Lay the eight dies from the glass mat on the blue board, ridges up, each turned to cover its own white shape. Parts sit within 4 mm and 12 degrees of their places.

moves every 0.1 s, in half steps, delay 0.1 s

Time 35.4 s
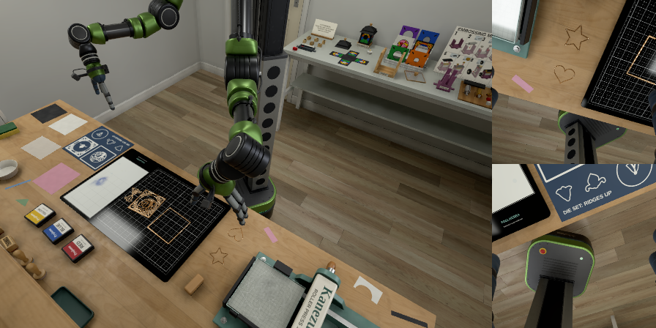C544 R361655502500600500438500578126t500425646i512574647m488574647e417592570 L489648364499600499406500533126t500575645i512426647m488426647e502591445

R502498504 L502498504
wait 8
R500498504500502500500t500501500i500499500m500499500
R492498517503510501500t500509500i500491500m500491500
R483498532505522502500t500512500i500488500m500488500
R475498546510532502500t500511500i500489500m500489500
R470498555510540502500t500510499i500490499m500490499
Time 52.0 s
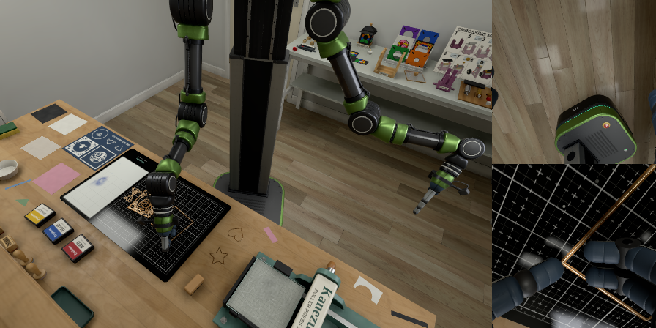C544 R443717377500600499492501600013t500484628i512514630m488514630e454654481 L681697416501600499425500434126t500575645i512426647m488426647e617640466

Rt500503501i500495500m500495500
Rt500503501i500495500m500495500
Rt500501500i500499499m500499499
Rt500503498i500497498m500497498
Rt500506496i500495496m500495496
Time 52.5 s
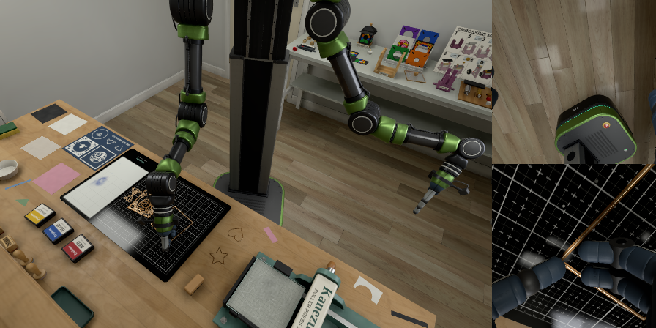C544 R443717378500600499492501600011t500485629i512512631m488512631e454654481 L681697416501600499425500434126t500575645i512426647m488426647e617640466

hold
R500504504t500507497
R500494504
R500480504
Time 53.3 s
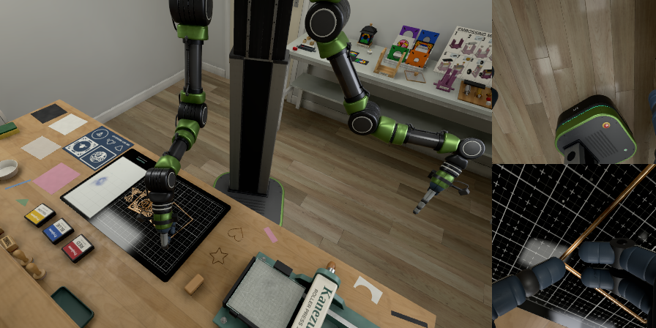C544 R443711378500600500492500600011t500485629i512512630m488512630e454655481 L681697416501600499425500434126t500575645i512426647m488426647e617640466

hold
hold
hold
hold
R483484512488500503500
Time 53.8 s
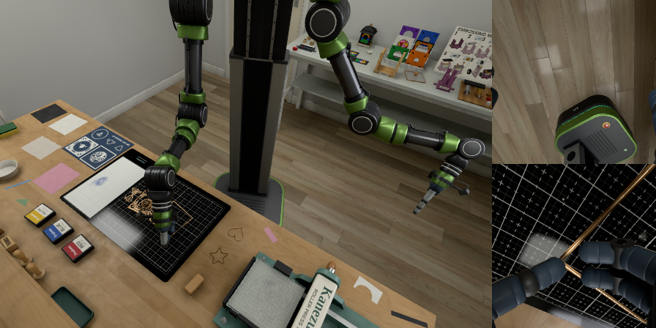C544 R443711378500600500492500600011t500485629i512512630m488512630e454655481 L681697415501600499425500434126t500575645i512426647m488426647e617640466

R467466524476500504500
R446454542466500507500
R430450554460498509500
R413454565462498513500
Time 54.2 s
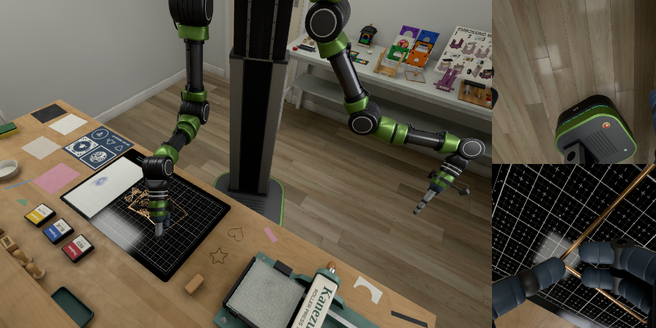C544 R435704383497598483492517598011t500485629i512512630m488512630e455657494 L681697416501600499425500434126t500575645i512426647m488426647e617640466

R403458572469498514500
R396466575481498515500
R392472577491498515500
R392480577499498513500
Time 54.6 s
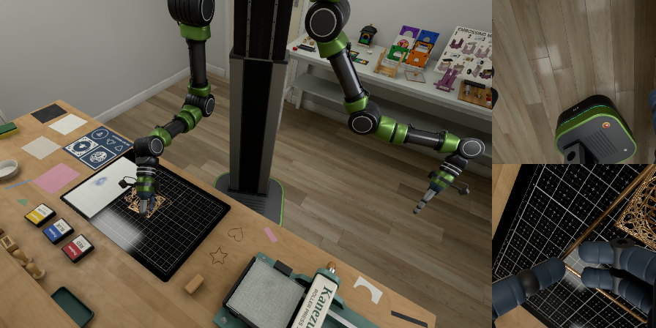C544 R418697395489594469488530595011t500485629i512512630m488512630e458658507 L681697416501600499425500434126t500575645i512426647m488426647e617640466

R392484582505498511500
R393488583507498510500
R394492585509498509500
R396496586509498511500
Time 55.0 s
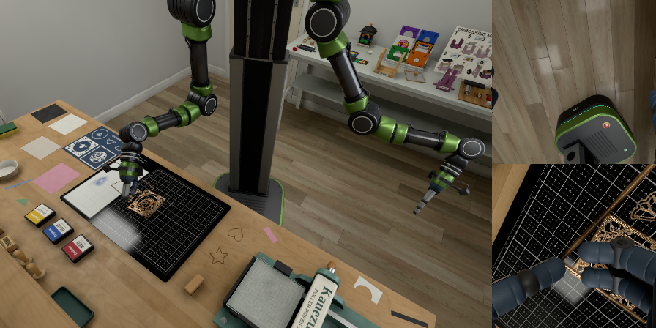C544 R399695409483594471485526595011t500485629i512512630m488512630e460658508 L681697415501600499425500434126t500575645i512426647m488426647e617640466

R396500586509498511500
R400502589509498511500
R401506591509498509500
R401510593509498509500
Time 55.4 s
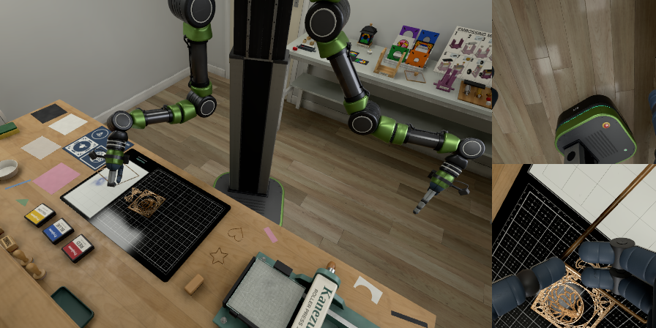C544 R381695424478594476482521596011t500485629i512512630m488512630e458658507 L681697415501600499425500434126t500575645i512426647m488426647e617640466

R401514593509498509500
R404518594510500508500
R407522595511500506500
R409528596515498500500t500508495i500495498m500496498
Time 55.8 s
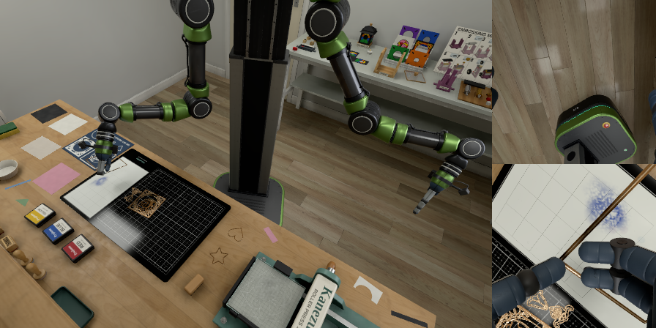C544 R367698438474594480480515597011t500485629i512512630m488512630e455658505 L681697416501600499425500434126t500575645i512426647m488426647e617640466

R411534595518498492500
R415542589521498479500
R421550584524498470500
R431556571521498464500
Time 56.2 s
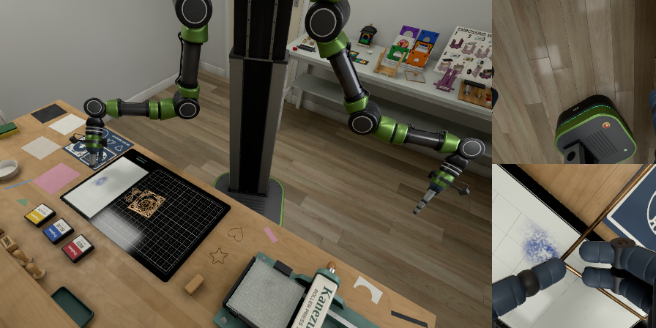C544 R352704454481598489480507598011t500485628i512513631m488513631e444657502 L681697416501600499425500434126t500575645i512426647m488426647e617640466

R447554557519498465500
R467538534513500475500
hold
hold
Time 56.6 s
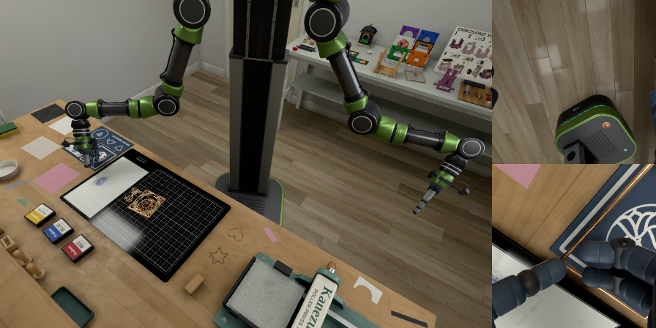C544 R343713464500600499479501598011t500485628i512513631m488513631e424651499 L681697416501600499425500434126t500575645i512426647m488426647e617640466

hold
hold
R499500503
R498506501
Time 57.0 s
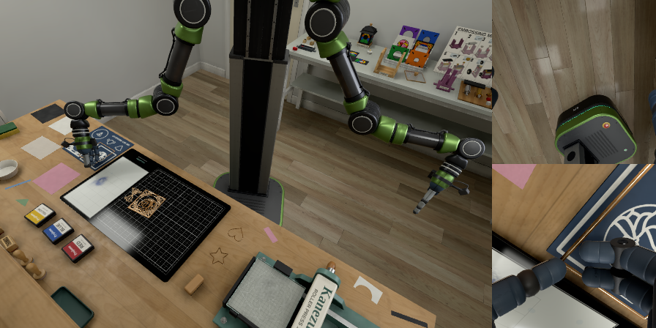C544 R344713464500600500480500598011t500485628i512513631m488513631e424651499 L681697416501600499425500434126t500575645i512426647m488426647e617640466

R499518498
R500526496
R501526497
R502520499t500507497i500494497m500494498
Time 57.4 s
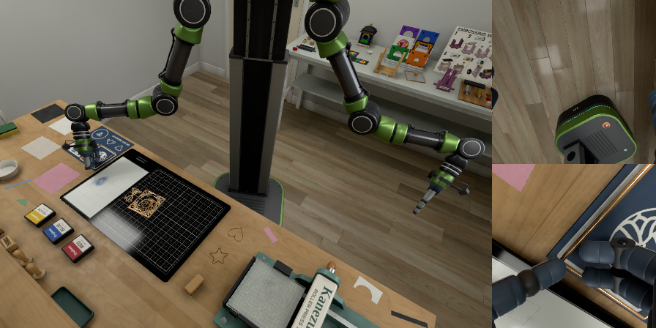C544 R344716463500600500480500598011t500485628i512513631m488513631e424651499 L681697416501600499425500434126t500575645i512426647m488426647e617640466

hold
R501504502
hold
hold
Rt500503498i500497498m500497498
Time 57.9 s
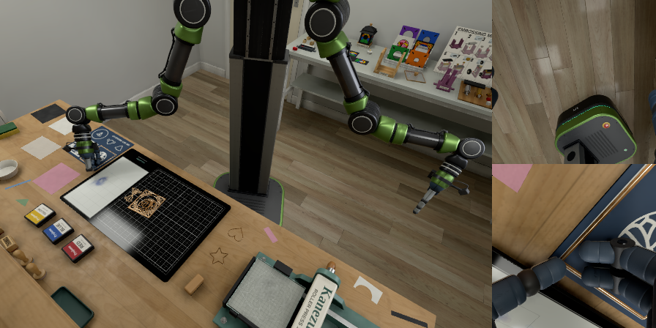C544 R344718463500600500480500598011t500485628i512512631m488513631e423651499 L681697416501600499425500434126t500575645i512426647m488426647e617640466

Rt500500499i500499500m500500501
Rt500498500i500502500m500502500
Rt500497500i500503500m500503500
Ri500504500m500504500
Rt500499501m500503500
R501494502i500502500
R501484502t500500501
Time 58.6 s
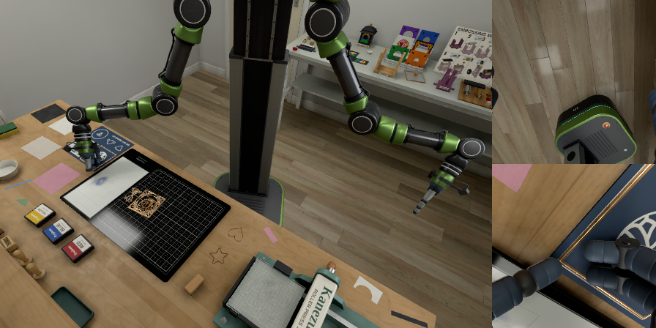C544 R344718463500600500480500598017t500482629i512516631m488516631e424651499 L681697416501600499425500434126t500575645i512426647m488426647e617640466

R505472498499498503500m500500499
R513464490498498505500
R521460479495498513500
R532460473489500525500
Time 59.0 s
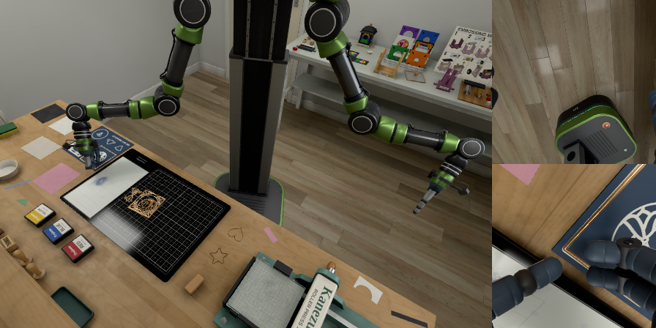C544 R345713462498600499479500598017t500482630i512517631m488516631e425652499 L681697416501600499425500434126t500575645i512426647m488426647e617640466

R548458461483498532500
R565454444479498536500
R580454429478496530500
R591460420479494522500
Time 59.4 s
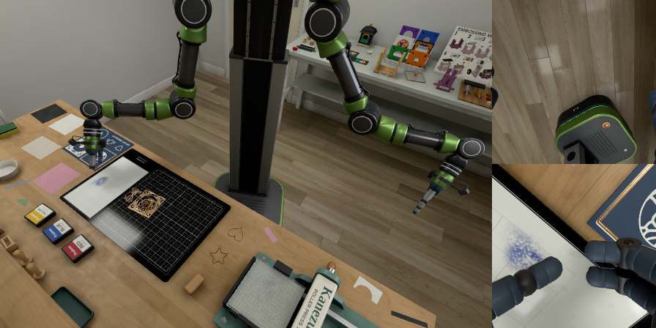C544 R353706454480597490477506597017t500482630i512517631m488516630e440656501 L681697416501600499425500434126t500575645i512426647m488426647e617640466

R596468417483494512500
R596474417487492501500
R598480416491492495500
R598486416492492493500
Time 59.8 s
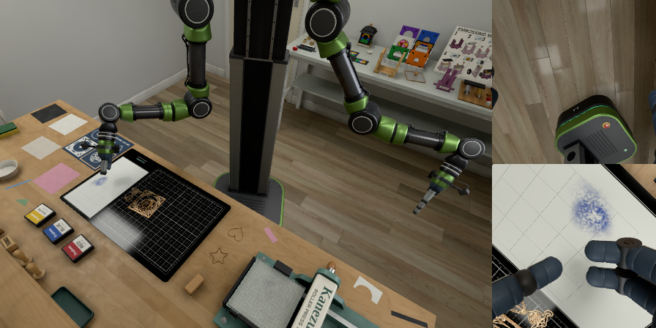C544 R372699437474594480473513595017t500482630i512517631m488516630e457658506 L681697415501600499425500434126t500575645i512426647m488426647e617640466

R601492417492492493500
R602496419491492491500
R604500420497492488500
R605504422504494485500
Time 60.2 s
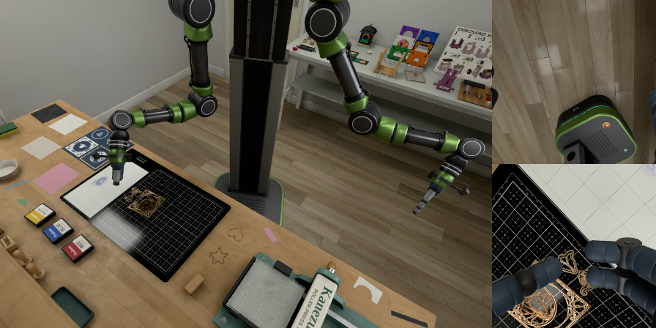C544 R390698422480595476469517594017t500482630i512517631m488516630e460658508 L681697415501600499425500434126t500575645i512426647m488426647e617640466

R604508425513494481500
R601514426522494477500
R593520434531496475500
R583526441534496478500
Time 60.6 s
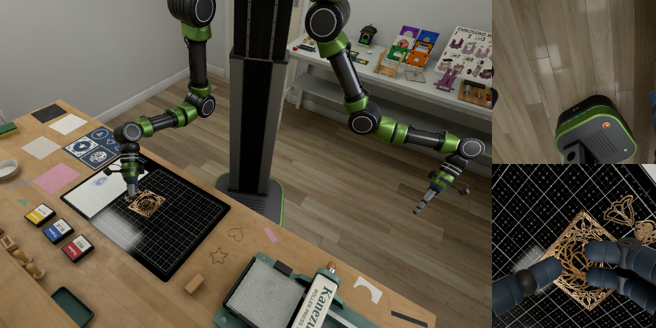C544 R406700411490598484468512594017t500482630i512517631m488516630e458658506 L681697416501600499425500434126t500575645i512426647m488426647e617640466

R562522457528498483500
R534512478517500490500
R513504494506500495500
R501500502
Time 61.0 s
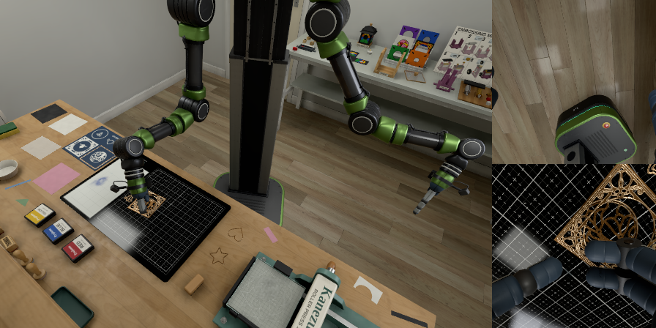C544 R417704404499600500468500595017t500482630i512517631m488516630e452657496 L681697415501600499425500434126t500575645i512426647m488426647e617640466

hold
hold
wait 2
R498500501
hold
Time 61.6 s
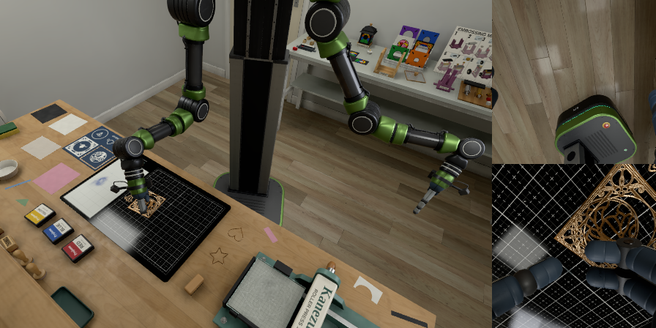C544 R417704404500600500467500595017t500482630i512517631m488516630e452657496 L681697416501600499425500434126t500575645i512426647m488426647e617640466

hold
R498518501t500492500i500508500m500508500
R498534501t500490500i500510500m500511500
R498546501t500491500
R501544502
R501542502m500502500
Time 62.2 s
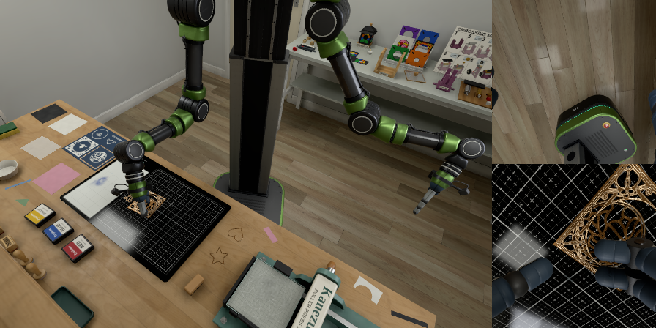C544 R416709403500600500467500595034t500474630i512525631m488525631e452657496 L681697415501600499425500434126t500575645i512426647m488426647e617640466

R501536502
R498532501
R499528503
R498518501
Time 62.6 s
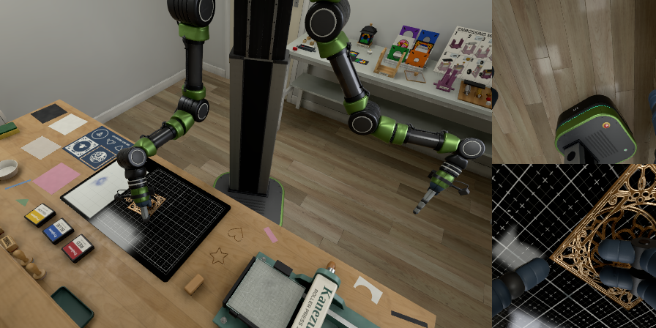C544 R417716403500600500467500595038t500472630i512527631m488527631e452657496 L681697416501600499425500434126t500575645i512426647m488426647e617640466

hold
Ri500501500
hold
hold
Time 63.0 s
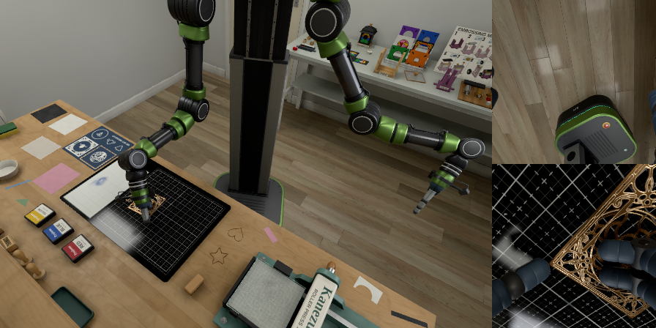C544 R417717403500600499467500595037t500473629i512526630m488527630e452657496 L681697416501600499425500434126t500575645i512426647m488426647e617640466

Rt500499501
Rt500504500i500495500m500495500
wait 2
Rt500504501i500495501m500496501
Rt500504501i500496501m500496501
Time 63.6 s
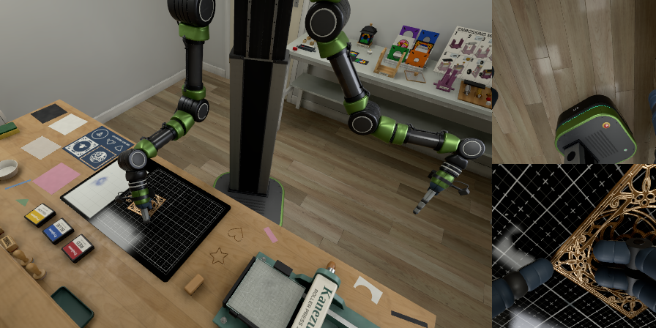C544 R417717403500600499467501595030t500476629i512522630m488523630e452657496 L681697415501600499425500434126t500575645i512426647m488426647e617640466

Rt500504501i500495501m500496501
R498506505t500501499i500499499m500499499
Rt500503498i500498498m500498498
Rt500504497
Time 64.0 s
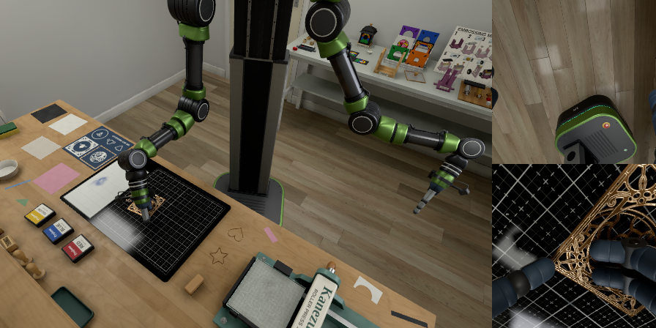C544 R417717403500600499467501595027t500476630i512520631m488521631e452657496 L681697416501600499425500434126t500575645i512426647m488426647e617640466

Rt500505498i500497499m500497499
R498500505
R498494505
R500486504
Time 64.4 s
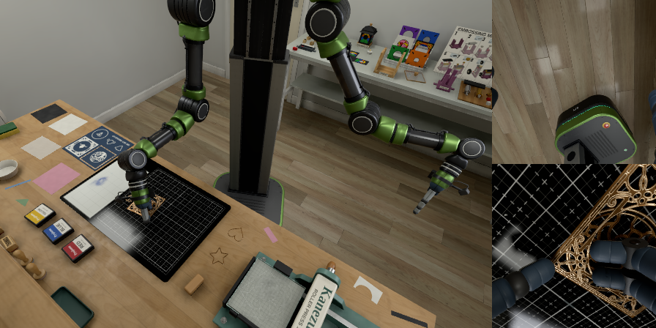C544 R417717403500600500467500595027t500477629i512520630m488521630e452657496 L681697415501600499425500434126t500575645i512426647m488426647e617640466

R499478503
R499472503
R498468501
R498472501
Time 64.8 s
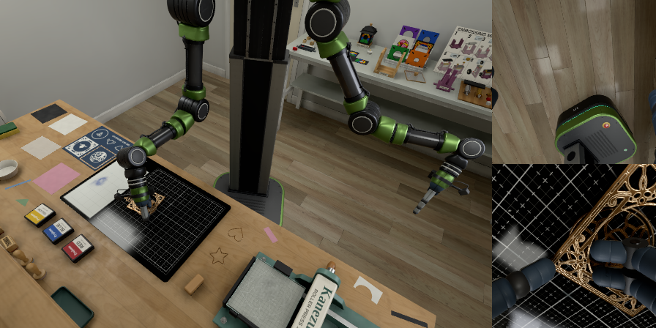C544 R417713404500600500468500595027t500477629i512521631m488521631e452657496 L681697415501600499425500434126t500575645i512426647m488426647e617640466

R498482501
hold
hold
hold
